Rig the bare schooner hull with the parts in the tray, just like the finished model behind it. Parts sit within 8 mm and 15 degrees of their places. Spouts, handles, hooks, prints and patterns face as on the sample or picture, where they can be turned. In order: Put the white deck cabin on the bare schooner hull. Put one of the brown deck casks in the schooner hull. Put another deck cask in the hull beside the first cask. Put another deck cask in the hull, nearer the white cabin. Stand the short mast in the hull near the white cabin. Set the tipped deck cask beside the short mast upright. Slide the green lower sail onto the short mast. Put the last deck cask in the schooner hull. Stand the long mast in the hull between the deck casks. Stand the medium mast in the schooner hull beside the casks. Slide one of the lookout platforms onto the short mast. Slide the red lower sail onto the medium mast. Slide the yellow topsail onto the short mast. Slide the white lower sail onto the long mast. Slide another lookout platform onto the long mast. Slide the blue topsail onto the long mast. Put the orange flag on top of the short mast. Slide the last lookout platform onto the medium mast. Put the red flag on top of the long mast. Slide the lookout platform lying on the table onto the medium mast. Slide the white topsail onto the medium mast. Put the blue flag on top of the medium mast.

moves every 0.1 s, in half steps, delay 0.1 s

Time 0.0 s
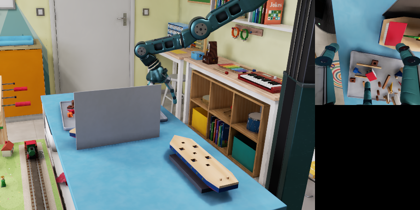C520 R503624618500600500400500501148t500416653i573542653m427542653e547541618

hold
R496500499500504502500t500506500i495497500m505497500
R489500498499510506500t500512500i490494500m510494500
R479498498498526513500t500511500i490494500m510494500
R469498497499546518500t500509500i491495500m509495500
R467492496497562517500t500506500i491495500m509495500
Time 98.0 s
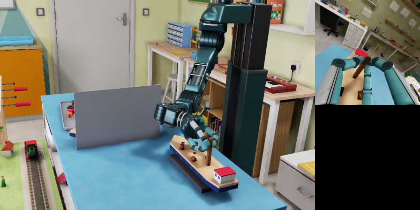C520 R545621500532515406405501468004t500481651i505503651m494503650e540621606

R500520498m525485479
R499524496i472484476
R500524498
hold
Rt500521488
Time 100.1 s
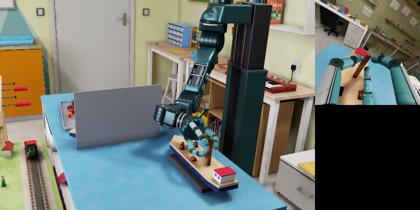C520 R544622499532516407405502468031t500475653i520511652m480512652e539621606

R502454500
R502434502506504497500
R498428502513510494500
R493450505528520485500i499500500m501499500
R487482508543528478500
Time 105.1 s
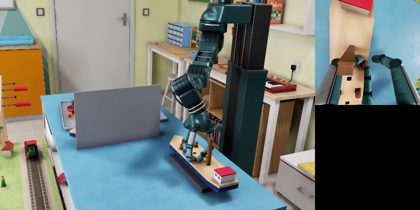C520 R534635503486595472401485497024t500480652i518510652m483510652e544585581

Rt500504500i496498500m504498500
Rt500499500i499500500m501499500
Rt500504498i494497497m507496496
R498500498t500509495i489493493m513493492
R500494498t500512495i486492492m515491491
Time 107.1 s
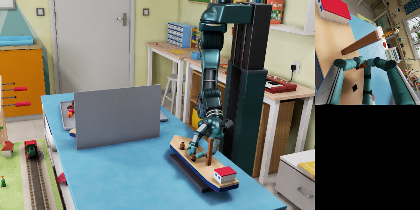C520 R535631507443546432419459541009t500483652i506503647m487508652e561630610

R500502500i500499500m508493495
R502504502t500508497i500499500m508493495
R502506502i500499500m508493495
R502508502i500499500m508493496
R500508500i500499499m508493495
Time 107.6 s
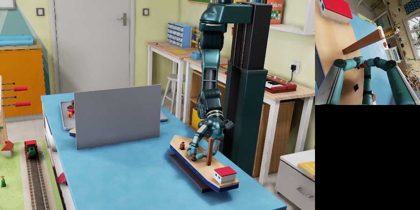C520 R536632507443546432418459540010t500483652i506503647m487508652e561630610

R500510500t500508496i500498499m508493495
R500510500i500498500m508493495
Ri500499500m508493495
Ri500499500m508492495
Ri500498499m508492495
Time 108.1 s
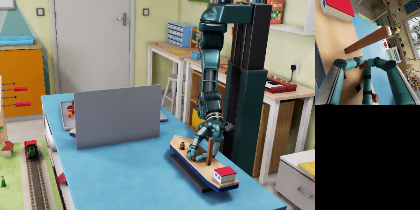C520 R536634507443546432418459540009t500483652i506503647m486508652e562631611

Ri500498499m508492495
Rt500505498i500499500m505495497
Rt500501499m501499499
Rt500499500i501500500m499500500
Rt500499500i502501500m499501500
Rt500498500i503501500m499501500
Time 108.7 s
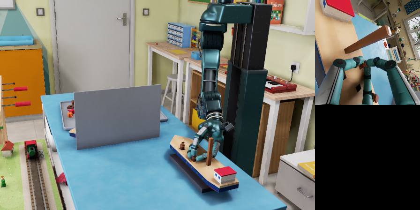C520 R536634507443546432418459540011t500482652i506503647m485508652e562631611

Rt500498500i503502501m498501500
Rt500498500
Rm498501500
R498496500t500501500
R498486500t500501500m498501500
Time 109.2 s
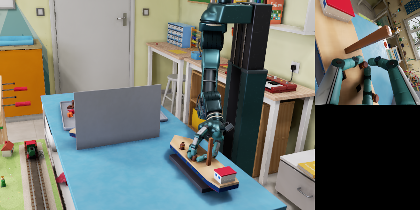C520 R536634507443546432418459540016t500479652i509505648m484509652e562631611

R500476500i502501501m498501500
R500468500t500499500i506503502
R500470500i507504503
Ri507504503
R500496500i505503503m499500501
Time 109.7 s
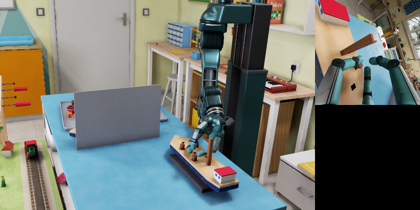C520 R536628507443546432418459540022t500479652i514508650m482511652e561629609

Rt500499501
hold
R498494502t500497500i503502500m498501500
R495476507500502498500
R487456517501506494500
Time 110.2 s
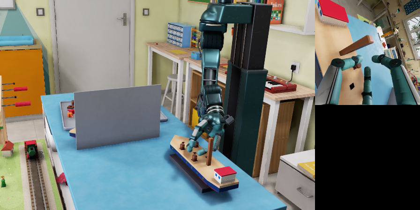C520 R536627507443546432418459540029t500477652i519511652m480511653e561629609

R470438538502510489500
R453432557503514485500
R444434571503516481500
R441442578505518481500
R438446582505518481500
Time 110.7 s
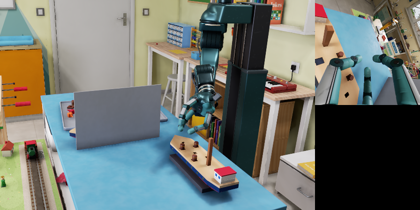C520 R526612520442554439418468548032t500476652i521512652m479512653e556626605

R435446579503518481500
R434438573494518481500
R434430563486518480500
R433424555480518479500
R430422553478518478500
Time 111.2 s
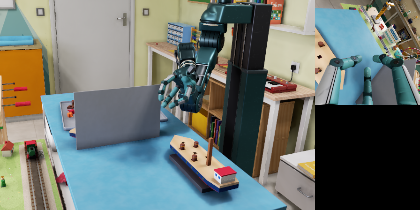C520 R509596539444561444423484561032t500476652i521512652m479512653e541620604

R427430558480516477500
R424444564486514476500
R419460571491514475500
R416474576495514474500
R414490576500514478500
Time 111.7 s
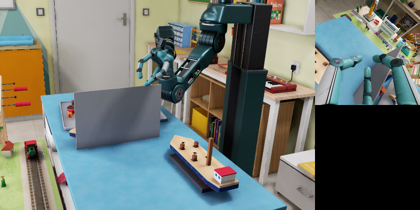C520 R490581555449565443431509572032t500476652i521512652m479512653e520611609

R414502576502514479500
R414514573505514483500
R413520571507516482500
R415528568509516484500
R415536570509516484500
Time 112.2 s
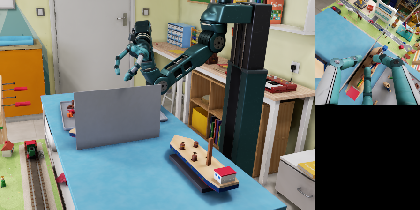C520 R466585576456576453445518582032t500476652i521512652m479512653e502606628

R417542568512514486500
R418546566512514486500
R422550565513514483500
R425556566513514483500
R429558566515514483500
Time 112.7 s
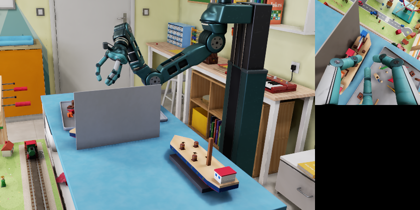C520 R447596592462586465457517589032t500476652i521512652m479512653e498605638

R433562567515512481500
R437564568516510479500
R443566569516510479500
R453564563515508479500
R459562556513506479500
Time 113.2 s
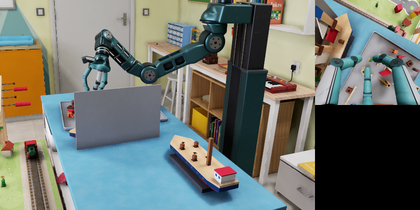C520 R432613610476595481468511594032t500476652i521512652m479512653e493600646

R461556546509506482500
R464554537507508484500
R467554528504510487500
R471556521503510491500
R482554513501506496500
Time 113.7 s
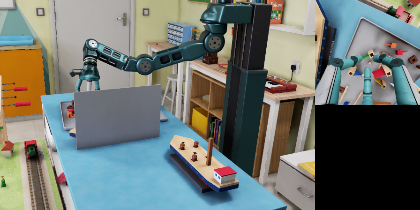C520 R423628621490599488476509597032t500476652i521512652m479512653e488590651

R491546508502502498500
R496524503
hold
hold
hold
hold
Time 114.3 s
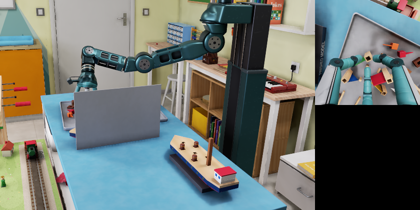C520 R421635622492599489478509597032t500476652i521512652m479512653e487588652

hold
hold
R500500498
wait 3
R500514502
R500528502
R500538502
R500534500
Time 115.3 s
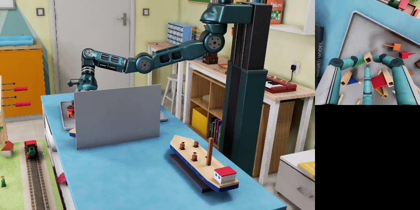C520 R421639622492599489478509597032t500476652i521512652m479512653e487589652

R500528500
R500520500
hold
hold
hold
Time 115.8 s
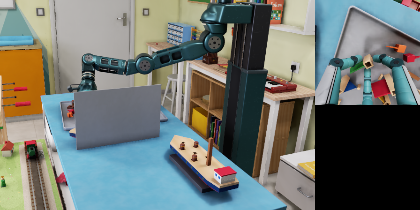C520 R421644622492599489478509597032t500476652i521512652m479512653e487590652

Rt500502500i498499500m503499500
Rt500504500i496498500m504497500
Rt500504500
Rt500504500i496498500m505497500
Rt500504500i496498500m505497500
Rt500499500i499499500m501500500
Rt500503498i495497498m505497497
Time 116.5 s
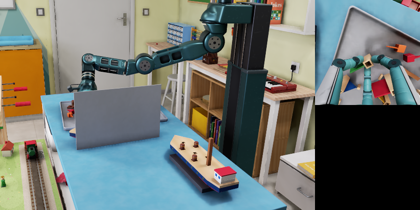C520 R421644622492599489478509597022t500480653i517510653m484509653e487590652

Rt500508496i490494495m510494494
Rt500512495i487493493m514492492
R500494500t500510496i491495495m511494494
R500486500500498502500t500508497i494496496m508495496
R497470494501494508500i494496497
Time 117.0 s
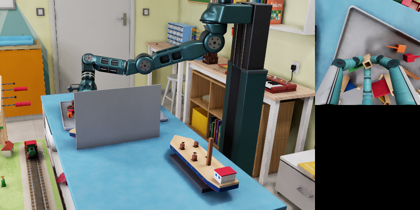C520 R421644622492599489478509597019t500481652i515508651m485508652e487590652

R493456483503488516500
R483444462506478531500i494496497
R473440442509466547500
R465436431510458557500
R464428425509454561500
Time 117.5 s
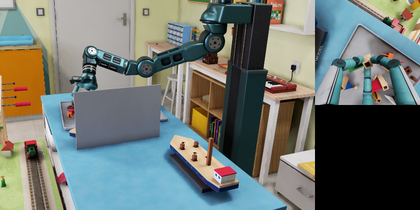C520 R417632616472595490462499593019t500481652i515509651m485508652e489593648

R469422420509452561500i494495497m507494496
R478418414511450561500i494495497m507494496
R488414411514448556500i494495497m507494496
R497412405516448554500i494495497m507494496
R509410401516448552500i494495496m508494496
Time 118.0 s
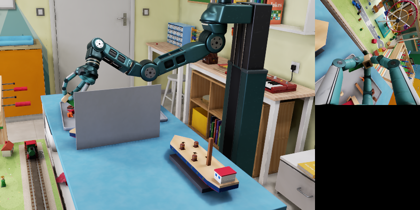C520 R409612594433571477436462567019t500481652i515509651m485508652e492594637

R517412401515448550500i494495497m507494497
R527418400517448548500i495495497m507494496
R535422400518448545500i495495497m507494496
R545426398520448543500i495495497m507493496
R553430401520448541500i495495497m507493496
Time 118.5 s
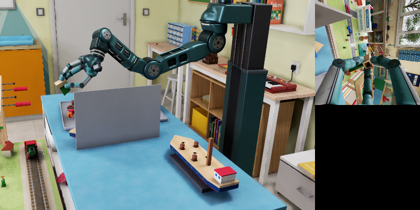C520 R413589568425544451438427528019t500481652i515509651m485509652e495588625

R561436402519446539500i495495497m507493496
R568442402521446539500i495494497m506493496
R576448405521446539500i495494497m506493496
R583454406521446537500i495494497m506493496
R590458411521446537500i495494497m506493496
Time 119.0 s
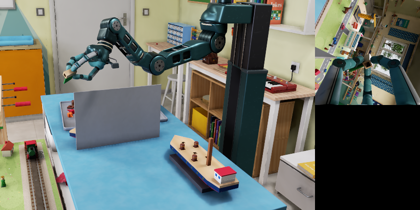C520 R430573541441531425465407489019t500481652i515509651m485509652e499580612

R594464414521446537500i495494497m506493496
R601470419521446537500i496494497m506493496
R606474422521444537500t500509496i496494497m506493496
R611480427521444539500i496494497m506493496
R612486431521444539500i496494497m506493496
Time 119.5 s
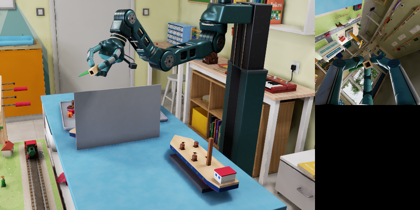C520 R456564519472533410508407464019t500481652i515509651m485509652e508572600

R617492436522442541500i496494497m506493496
R620496442522440541500i496494497m506493496
R623504449520440543500i496494497m506493496
R622510454520440545500i496494498m506493497
R619516460521440547500i496494498m506493497
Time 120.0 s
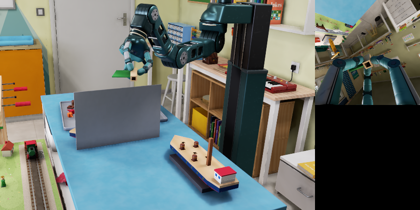C520 R490563502508548413564430468019t500481652i515509651m485509652e524567587

R616520467519440547500i496494498m506493497
R611528474519440547500i496494497m506492496
R604532479521442549500t500509496i496494497m506492496
R599536484523442551500i496494497m506492496
R592538492523444551500t500510496i495493497m507491496
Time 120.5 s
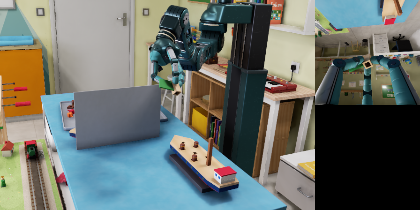C520 R517569495524568431593464498019t500481652i515509651m485509652e537567580

R583542497527446548500i496494497m506492496
R577544500529446548500t500509496i496494498m505492496
R568544506533446547500i496494498m506492496
R561544511537448548500t500510496i496494498m506492496
R552544517539450548500i496494497m505492496
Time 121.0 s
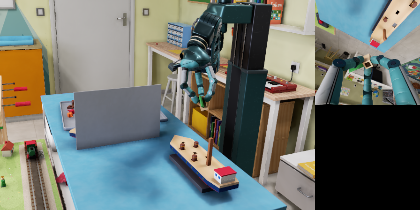C520 R538581495516591462591501541019t500481652i515509652m485509652e553568576

R546546520541452545500i496494497m506492496
R535550516535460538500i496494497m506492496
R524550510528470532500i497494497m506492496
R511542504518484519500i497494497m506492496
R502528502508494509500i497494498m506492497
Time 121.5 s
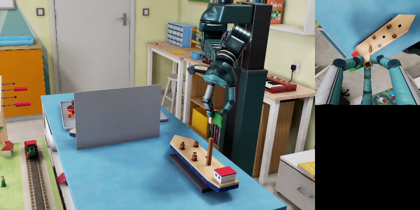C520 R548594500486599497565511575019t500481652i515509651m485509652e568568575

R498512500i497494498m506492496
Ri497494498m506492496
R500500500498500500500i496494498m506492496
R500500500i496494498m506492496
R500500500500500500500i496494498m506492496
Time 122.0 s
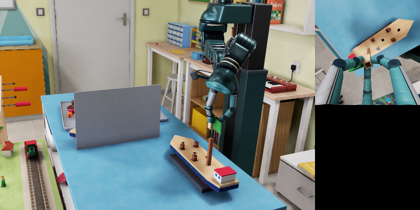C520 R548597500484599498564512576019t500482652i515509652m485509652e568569575

Ri496494498m506492496
Ri496494498m506492496
Ri496494497m506492496
Ri496494497m506492496
R500500502i496494497m506492496
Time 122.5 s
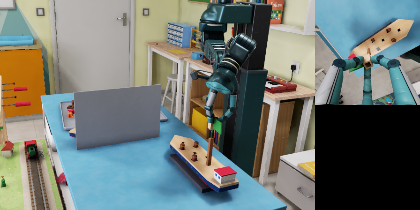C520 R548597500484599498564512576019t500482652i515509652m485509652e568569575

Ri497494498m506492496
R500500502i497494498m506492496
Ri497494498m506492496
Ri497494497m506492496
Ri496494497m506492496
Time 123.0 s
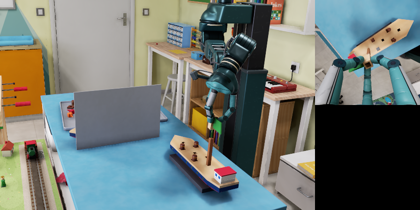C520 R548597500484599498564512576019t500482652i515509652m485509652e568570575

R500506500502494498500i497494498m506492496
R500520500503486491500i497494498m506492496
R500532500504484491500i497494498m506492496
R498538500503490493500i496494498m506492496
R500532500i496494498m506492496
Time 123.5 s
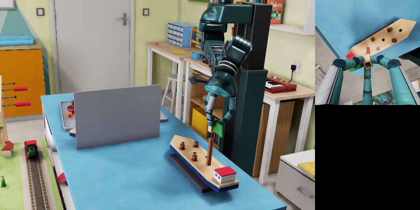C520 R548601500488599499558508581019t500482652i515509652m485509652e566572575

R500522500i496494498m506492496
R500514500i496494497m506492496
R500512500i496494497m506492496
Ri496494497m506492496
R500504500i497494498m506492496
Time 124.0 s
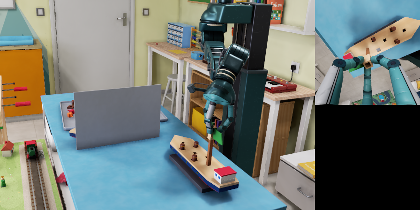C520 R548606500490599499557507582019t500482652i515509652m485509652e566576576

Ri497494498m506492496
Ri497494498m506492496
R500500502i497494498m506492496
Ri497494498m506492496
Ri497494498m506492496
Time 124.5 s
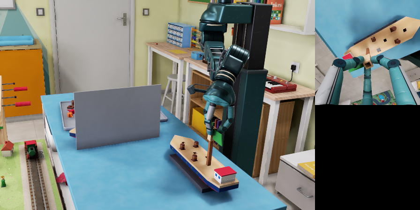C520 R548607500490599499557507582019t500482652i515509652m485509652e566577576

R498522498502500498500i497494497m506492496
R495562497503500495500i497494497m506492496
R493594497i497494498m506492496
R495604497502500498500i497494498m506492496
R498584498i497494498m506492496
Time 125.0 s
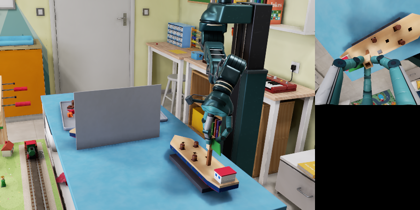C520 R547620500492600501557504582019t500482652i515509652m485509652e565583577

R500548500i496494498m507492496
R500518500i496494497m507491495
Ri496494497m507491495
Rt500510495i496493497m507491495
Ri496494497m507491495
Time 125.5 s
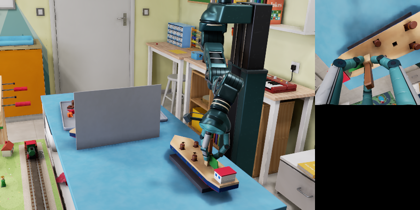C520 R547630499492600501557504582019t500482652i515509652m485509652e564586578

Ri496494497m507491495
Rt500505498i498497499m504495498
Rt500500501i500500501m500500501
Rt500499500i501500500m499500500
Rt500499500i501501500m499501500
Rt500498499i502501499m498501499
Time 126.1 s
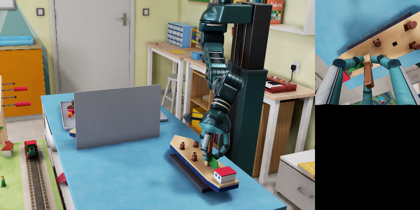C520 R547630499492600501557504582023t500480652i516509652m483510653e564586578

Rt500497500i503502500m498501500
Rm498501500
R500500502m497502500
R500492502t500499500i502501500
R500478500t500499500
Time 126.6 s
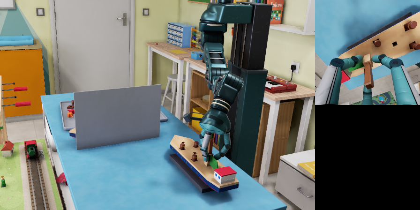C520 R547630500492600501557504582029t500477652i519511652m480511652e564586578

R500454500
R500428500
R496406503
R489394506500502500500
R469402518500506500500
